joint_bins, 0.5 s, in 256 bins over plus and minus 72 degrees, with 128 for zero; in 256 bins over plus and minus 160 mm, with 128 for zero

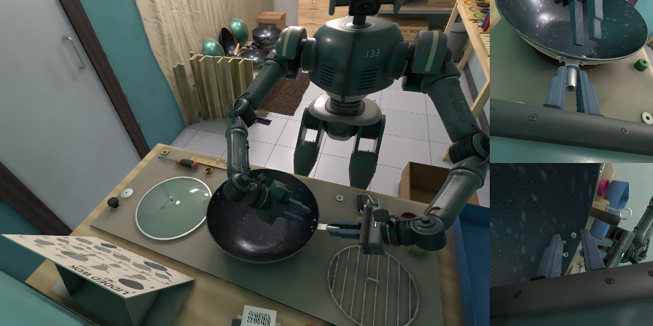R joints 70 17 -71 44 -55 81 -25, 564 -26 107, -24 80 -54, -56 34 76, 26. L joints 61 29 -63 59 -53 66 -82, 580 68 105, 0 -91 -42, -100 0 0, 14. Torso joints 350. Base. Camera 1004 55 748, -63 -35 -69, -40 91 -10

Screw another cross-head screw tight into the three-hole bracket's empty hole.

127 126 128 127 128 127 127 50 128 128 128 128 128 128 128 0 128 128 128 128
